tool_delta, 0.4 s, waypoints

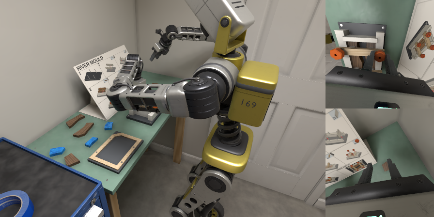R -42 409 1182, -46 81 37, 63 0 78, 42. L -130 532 887, 0 100 0, -83 0 56, 29. Base. Camera 614, 1 55 83, 100 -2 0

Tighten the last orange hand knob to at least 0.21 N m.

L500500500500500537471 B500500500
